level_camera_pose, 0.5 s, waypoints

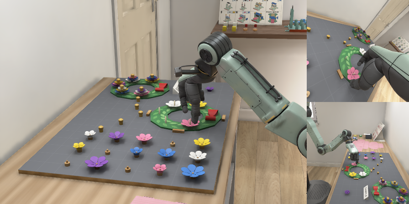R 96 489 1203, -1 100 3, -28 -3 96, 37, tips 19 17 149, 20 94 150, 8 53 87, -14 48 78. Camera 550, -1 35 94, 100 3 0
R524622551499600503472497596037t500500500i500500500m500500500r500500500

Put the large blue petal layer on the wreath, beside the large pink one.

R523617534498600502446498584043t500497500i500505500m500500502r500500501
